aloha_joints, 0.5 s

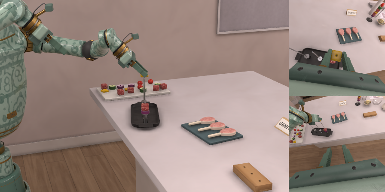R joints 113 46 -72 103 -107 86 -11, 525 -125 391, 48 52 -70, 74 -68 1, 34. L joints 83 27 -58 83 71 -119 -75, 673 239 229, 63 31 -71, 44 -90 0, 32. Torso joints 346. Base. Camera 1447 -1416 734, -40 86 -32, 91 42 -1
[1.444, 0.467, -1.018, 1.451, 1.231, -2.085, -1.316, 0.29, 1.972, 0.805, -1.249, 1.793, -1.871, 1.503, -0.184, 0.31, 0.346, 0.000, 0.000, 0.000]

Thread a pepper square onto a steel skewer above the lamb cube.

[1.354, 0.485, -1.061, 1.458, 1.111, -1.952, -1.332, 0.28, 1.972, 0.805, -1.249, 1.792, -1.871, 1.503, -0.184, 0.31, 0.346, 0.000, 0.000, 0.000]
